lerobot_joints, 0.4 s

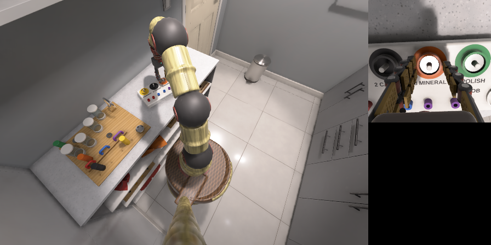R joints 37 25 28 72 0 55 -18, 563 -398 75, 0 0 -100, -32 -95 0, 48. Torso joints 178. Base. Camera 13 134 799, 25 -37 -89, -83 -55 0
{"j1.pos": 36.9, "j2.pos": 25.1, "j3.pos": 28.3, "j4.pos": 71.9, "j5.pos": 0.2, "j6.pos": 54.5, "j7.pos": -18.4, "grip.pos": 37, "t1.pos": 177.6, "forward.pos": 0.0, "left.pos": 0.0, "turn_left.pos": 0.0}

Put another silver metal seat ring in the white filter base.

{"j1.pos": 36.6, "j2.pos": 23.7, "j3.pos": 28.1, "j4.pos": 72.6, "j5.pos": 0.0, "j6.pos": 55.1, "j7.pos": -18.0, "grip.pos": 39, "t1.pos": 177.7, "forward.pos": 0.0, "left.pos": -0.1, "turn_left.pos": 0.0}
